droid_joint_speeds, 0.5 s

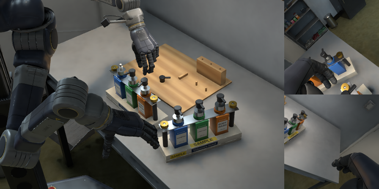R joints 106 57 -40 99 81 -108 -35, 271 -522 384, 0 0 -100, 98 20 0, 96, tips 15 -12 123, 21 106 124, 4 106 125, -13 107 122, -28 104 102. L joints 36 59 -88 106 67 -61 -8, 399 -20 248, 0 -3 -100, -28 96 -3, 35, tips 15 -22 125, 23 -72 125, 6 -71 125, -10 -40 66, -22 -39 60. Torso joints 703. Base. Camera 212 -1287 1160, 10 77 -63, 98 -19 -7

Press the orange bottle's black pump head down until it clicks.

[0.00, 0.00, 0.00, -0.01, -0.01, 0.00, -0.01, 0.00, 0.000, 0.000, 0.000, 0.000, 0.000, 0.000, 0.000, 0.000, 0.000, 0.000, 0.000, 0.000, 0.000, 0.000, 0.000, 0.40, -0.32, -0.16, -0.02, 0.15, 0.35, -0.45, 0.64, 0.000, 0.000, 0.000, 0.000, 0.000, 0.000, 0.000, 0.000, 0.000, 0.000, 0.000, 0.000, 0.000, 0.000, 0.000, 0.002, 0.000, 0.000, 0.000]
